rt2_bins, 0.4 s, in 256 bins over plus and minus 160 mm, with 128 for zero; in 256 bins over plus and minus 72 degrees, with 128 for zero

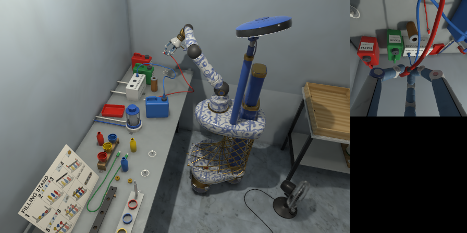R 524 -260 320, 59 27 -76, 20 87 46, 9, tips 0 -17 145, 7 8 142, -3 9 143. Base. Camera 96 1620 1415, 13 -72 -68, -98 -21 3

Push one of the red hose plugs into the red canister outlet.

0 183 86 124 144 99 89 176 128 128 128 128 128 128 128 128 128 128 128 128
